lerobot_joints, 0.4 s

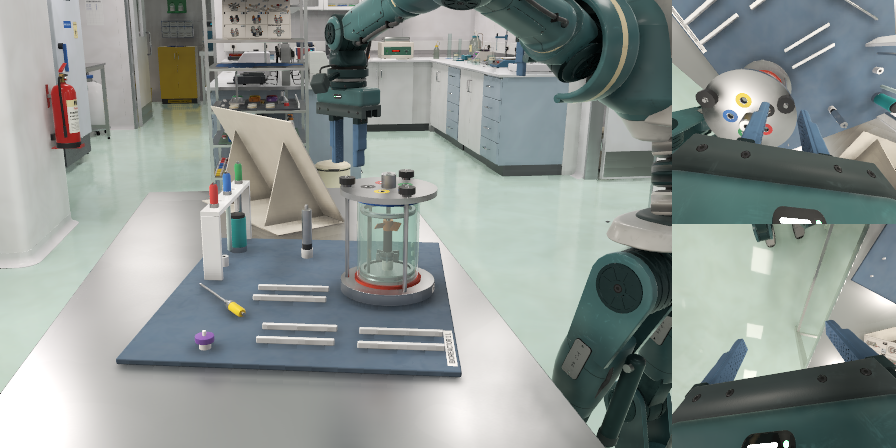R joints 117 30 -97 103 -66 92 -108, 407 -88 378, 0 0 -100, 0 100 0, 110. L joints 39 116 -52 116 -76 74 108, 273 509 255, 0 0 -100, 97 22 0, 41. Torso joints 468. Base. Camera -744 1142 474, 83 -49 -27, -51 -86 0
{"right_j1.pos": 117.2, "right_j2.pos": 30.2, "right_j3.pos": -96.6, "right_j4.pos": 103.4, "right_j5.pos": -65.5, "right_j6.pos": 91.9, "right_j7.pos": -107.8, "right_grip.pos": 100, "left_j1.pos": 39.2, "left_j2.pos": 115.6, "left_j3.pos": -51.6, "left_j4.pos": 115.6, "left_j5.pos": -75.7, "left_j6.pos": 73.6, "left_j7.pos": 107.9, "left_grip.pos": 37, "t1.pos": 467.8, "forward.pos": 0.0, "left.pos": 0.0, "turn_left.pos": 0.0}

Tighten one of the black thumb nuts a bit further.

{"right_j1.pos": 117.3, "right_j2.pos": 30.2, "right_j3.pos": -96.5, "right_j4.pos": 103.3, "right_j5.pos": -65.4, "right_j6.pos": 92.0, "right_j7.pos": -107.8, "right_grip.pos": 100, "left_j1.pos": 37.3, "left_j2.pos": 113.5, "left_j3.pos": -55.0, "left_j4.pos": 115.4, "left_j5.pos": -78.8, "left_j6.pos": 68.8, "left_j7.pos": 124.5, "left_grip.pos": 37, "t1.pos": 466.7, "forward.pos": 0.2, "left.pos": -0.1, "turn_left.pos": 0.0}
